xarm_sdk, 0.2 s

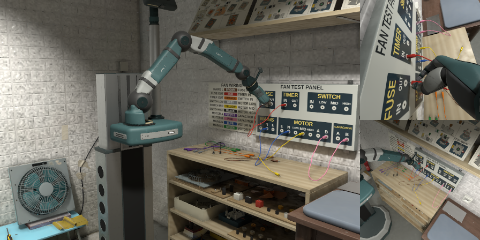R 281 663 304, -29 83 -48, 75 -11 -65, 1, tips 17 35 124, 16 57 125, 7 45 64. Base. Camera 1320 -799 457, -77 63 -14, 64 77 -1
arm.set_servo_cartesian([281.0, 663.2, 304.1, -126.8, -36.2, 43.2])
arm.set_gripper_position(6)
arm.move_thumb(16.7, 35.5, 124.3)
arm.move_index(16.3, 57.4, 124.7)
arm.move_middle(6.9, 44.8, 63.8)
base.move(0.0, 0.0, 0.0)

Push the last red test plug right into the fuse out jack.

arm.set_gripper_position(0)
arm.move_thumb(16.9, 40.8, 122.3)
arm.move_index(17.0, 51.5, 122.9)
arm.move_middle(6.8, 44.7, 63.2)
